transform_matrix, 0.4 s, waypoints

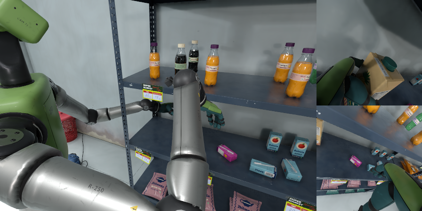R 579 -166 292, 0 0 -100, 99 17 0, 96, tips 15 -12 123, 21 106 124, 4 106 125, -13 107 122, -28 104 102. L 730 227 129, 56 -72 -41, -79 -62 0, 95, tips 15 10 124, 24 -104 125, 6 -95 125, -10 -40 66, -21 -39 59. Camera 221 -589 634, 37 83 -43, 91 -41 -1
right matrix: -0.168 0.986 0.000 0.579 0.986 0.168 0.000 -0.166 0.000 0.000 -1.000 0.292; gripper: 0.096; thumb: 0.015 -0.012 0.123; index: 0.021 0.106 0.124; middle: 0.004 0.106 0.125; ring: -0.013 0.107 0.122; little: -0.028 0.104 0.102
left matrix: 0.252 -0.788 0.561 0.730 -0.317 -0.616 -0.721 0.227 0.914 0.004 -0.406 0.129; gripper: 0.095; thumb: 0.015 0.010 0.124; index: 0.024 -0.104 0.125; middle: 0.006 -0.095 0.125; ring: -0.010 -0.040 0.066; little: -0.021 -0.039 0.059

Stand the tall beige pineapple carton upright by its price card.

right matrix: -0.168 0.986 0.000 0.579 0.986 0.168 0.000 -0.167 0.000 0.000 -1.000 0.292
left matrix: 0.253 -0.789 0.561 0.729 -0.319 -0.615 -0.721 0.226 0.913 0.003 -0.407 0.128; gripper: 0.091; thumb: 0.015 0.011 0.124; index: 0.024 -0.102 0.126; middle: 0.006 -0.087 0.125; ring: -0.010 -0.040 0.067
